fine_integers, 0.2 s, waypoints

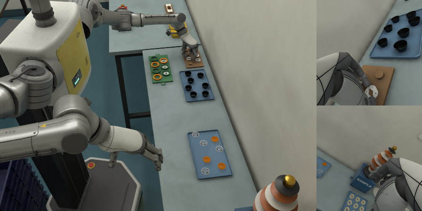R 419 -376 1241, 5 1 -100, 98 18 5, 104, tips 9 -10 133, 25 112 135, 7 113 135, -11 113 131. L 486 665 820, 1 -9 -100, -88 47 -5, 12, tips 16 -31 122, 18 -70 124, 7 -47 80, -11 -44 71. Base. Camera 577 -823 1920, -14 69 -71, 99 16 -3
41861,-37572,124112,19866,23864,584,10370,876,-998,13307,2488,11226,13492,651,11268,13534,-1136,11308,13134,48623,66451,81973,15912,-26660,1232,1151,1642,-3080,12227,1780,-6993,12400,695,-4709,8017,-1074,-4377,7083,0,0,0

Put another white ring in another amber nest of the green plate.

41901,-37622,124143,19961,23769,589,10370,876,-994,13308,2491,11222,13493,655,11266,13535,-1140,11305,13135,48621,66445,82310,15938,-26662,1274,0,1644,-3582,12110,1889,-6494,12170,695,-4709,7617,-1074,-4381,6674,7,22,-5
